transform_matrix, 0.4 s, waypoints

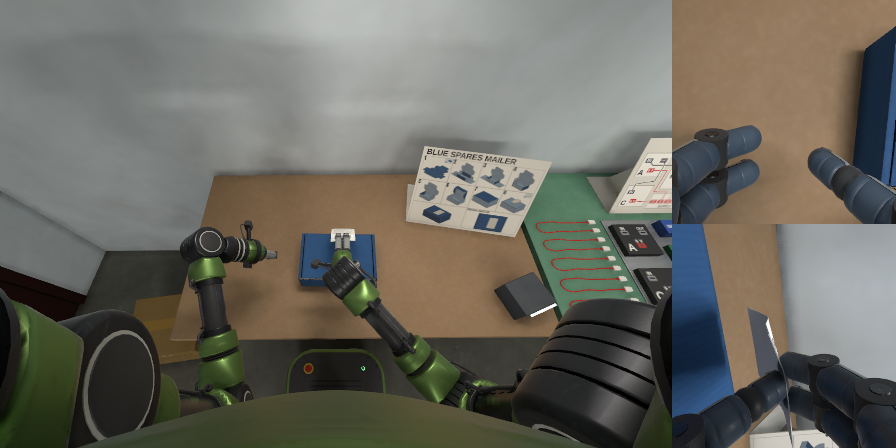R 472 -19 1021, 91 -1 -42, 42 -1 91, 0, tips 0 -6 144, 12 5 147, -12 6 146. L 429 231 997, 30 0 -95, 0 -100 -1, 28, tips 0 23 146, 12 -22 146, -12 -22 146. Base. Head 0 60. Camera 98 0 1771, 50 0 -87, 0 -100 0
right matrix: 0.013 0.422 0.907 0.472 1.000 -0.008 -0.010 -0.019 0.003 0.907 -0.422 1.021; gripper: 0.000; thumb: 0.000 -0.006 0.144; index: 0.012 0.005 0.147; middle: -0.012 0.006 0.146
left matrix: 0.955 -0.002 0.297 0.429 -0.004 -1.000 0.004 0.231 0.297 -0.005 -0.955 0.997; gripper: 0.028; thumb: 0.000 0.023 0.146; index: 0.012 -0.022 0.146; middle: -0.012 -0.022 0.146
base: 0.000 0.000 0.000
head: -0.001 1.049

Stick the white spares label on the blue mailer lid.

right matrix: 0.010 0.423 0.906 0.472 1.000 -0.007 -0.008 -0.020 0.003 0.906 -0.423 1.019; thumb: 0.000 0.010 0.136; index: 0.012 -0.014 0.137; middle: -0.012 -0.011 0.137
left matrix: 0.955 -0.002 0.297 0.429 -0.004 -1.000 0.005 0.231 0.297 -0.006 -0.955 0.996; thumb: 0.000 0.024 0.146
